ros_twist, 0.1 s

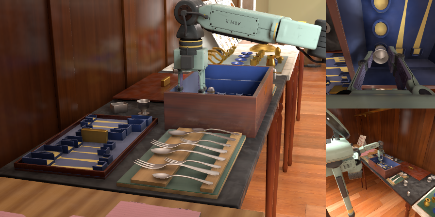R 694 341 853, 0 0 -100, -100 -7 0, 38. Base. Camera 279 1524 1197, 37 -88 -28, -92 -38 -2

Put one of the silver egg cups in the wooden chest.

twist: {linear: {x: 0.000, y: 0.000, z: -0.035}, angular: {x: 0.00, y: 0.00, z: 0.00}}
gripper: {position: 0.033}
cmd_vel: {linear: {x: 0.000, y: 0.000}, angular: {z: 0.00}}
